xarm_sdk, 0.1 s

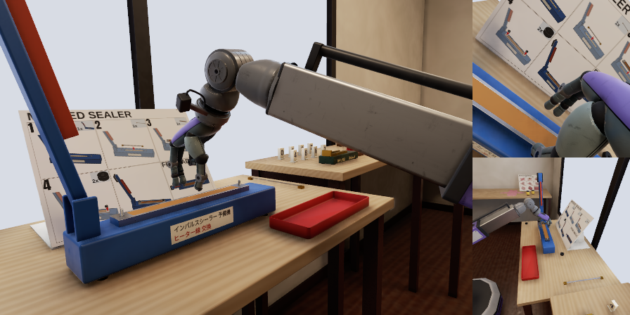R 779 219 113, 1 1 -100, 100 6 1, 47, tips 15 16 121, 24 79 123, 6 79 123, -8 32 78, -18 32 70. Base. Camera 275 528 236, 75 -65 -13, -66 -75 -4
arm.set_servo_cartesian([779.1, 218.7, 112.5, 179.2, -0.6, 93.5])
arm.set_gripper_position(431)
arm.move_thumb(14.6, 16.5, 121.5)
arm.move_index(23.9, 78.6, 122.7)
arm.move_middle(6.0, 78.8, 122.8)
arm.move_ring(-8.5, 31.6, 78.3)
arm.move_little(-18.0, 31.9, 70.1)
base.move(0.0, 0.0, 0.0)

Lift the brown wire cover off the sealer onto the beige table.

arm.set_servo_cartesian([781.7, 216.4, 112.2, 179.9, 0.0, 93.2])
arm.set_gripper_position(435)
arm.move_thumb(14.7, 16.3, 121.5)
arm.move_index(23.8, 79.5, 122.7)
arm.move_ring(-8.5, 31.5, 77.8)
arm.move_little(-17.7, 32.0, 70.5)
